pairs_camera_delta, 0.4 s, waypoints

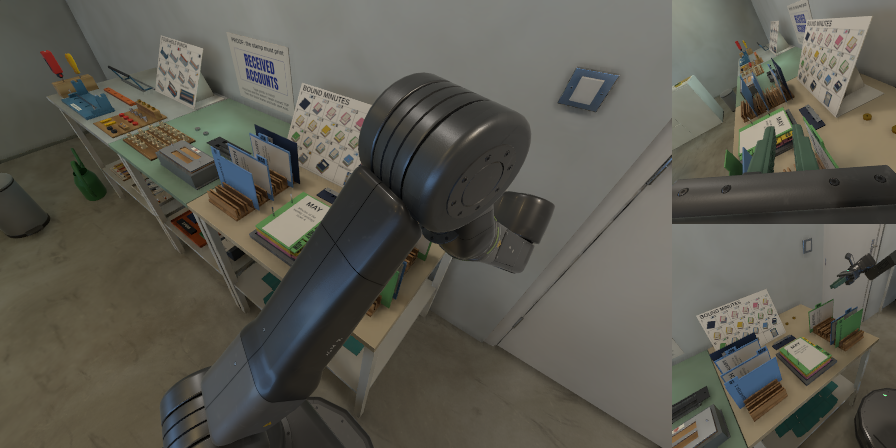R 181 -80 665, -64 -30 71, 77 -19 61, 18. Base. Head -44 45. Camera 1462, 0 -71 -71

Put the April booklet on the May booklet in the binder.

position x=+93 y=+39 z=+12 rotation rx=+1.8 ry=+2.1 rz=-22.3 | base forward=+0 left=+0 turn_left=+0.0
